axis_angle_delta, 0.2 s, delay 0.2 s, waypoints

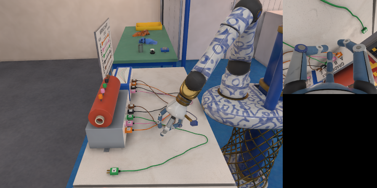R 470 305 940, 46 5 -89, 86 21 46, 29, tips 0 -13 135, 28 16 147, -20 11 147. Base. Camera 539 958 1500, 3 -86 -50, -100 -1 -4

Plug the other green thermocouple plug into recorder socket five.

position: 0.1 -0.1 0.0; rotation: -0.03 0.71 -0.70 0.5; gripper: 2.9; thumb: 0.0 0.0 0.0; index: 0.0 0.0 0.0; middle: -0.1 0.0 -0.1
base: 0.0 6.2 0.0
